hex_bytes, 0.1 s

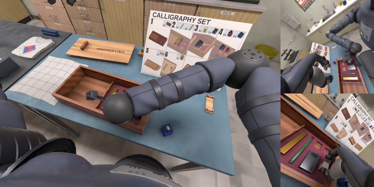R -20 447 221, 1 100 -5, 39 4 92, 16, tips 15 30 124, 23 61 125, 6 62 125, -10 43 56, -22 41 51. L -161 88 299, -1 100 0, -100 -1 -4, 24, tips 16 -27 124, 24 -67 125, 7 -67 125, -10 -40 66, -21 -39 60. Base. Head 16 56. Camera 512, 0 82 57, 100 0 0

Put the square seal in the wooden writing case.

7F37F58137D68247FDFD7800800800800800800800800800800800800800800800800800800800800800BEA800800800800800800800800800800800800800800800800800800800800
